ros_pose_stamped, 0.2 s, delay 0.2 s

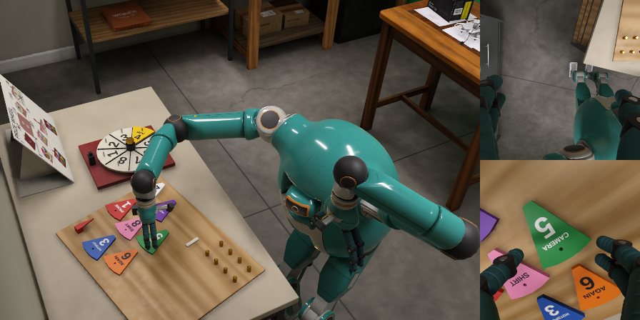R 532 -272 63, -1 -1 -100, 47 88 -1, 85, tips 0 -52 145, 12 50 147, -12 50 147. L 330 291 411, 0 0 -100, 0 -100 0, 126, tips 0 75 145, 12 -74 147, -12 -74 147. Base. Camera 1051 797 1426, -48 -58 -67, -79 62 3
right_pose: {position: {x: 0.5322, y: -0.2721, z: 0.0631}, orientation: {x: -0.242, y: -0.970, z: 0.004, w: 0.006}}
right_gripper: {position: 0.0850}
right_thumb: {thumb_x: 0.0000, thumb_y: -0.0521, thumb_z: 0.1453}
right_index: {index_x: 0.0115, index_y: 0.0499, index_z: 0.1467}
right_middle: {middle_x: -0.0115, middle_y: 0.0500, middle_z: 0.1468}
left_pose: {position: {x: 0.3300, y: 0.2907, z: 0.4110}, orientation: {x: 1.000, y: 0.000, z: -0.001, w: 0.002}}
left_gripper: {position: 0.1261}
left_thumb: {thumb_x: 0.0000, thumb_y: 0.0751, thumb_z: 0.1454}
left_index: {index_x: 0.0115, index_y: -0.0740, index_z: 0.1466}
left_middle: {middle_x: -0.0115, middle_y: -0.0740, middle_z: 0.1465}
base: {forward: 0.0000, left: 0.0000, turn_left: 0.000}

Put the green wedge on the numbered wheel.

right_pose: {position: {x: 0.5332, y: -0.2710, z: 0.0415}, orientation: {x: -0.242, y: -0.970, z: -0.005, w: -0.009}}
right_thumb: {thumb_x: 0.0000, thumb_y: -0.0527, thumb_z: 0.1453}
right_index: {index_x: 0.0115, index_y: 0.0503, index_z: 0.1467}
right_middle: {middle_x: -0.0115, middle_y: 0.0503, middle_z: 0.1468}
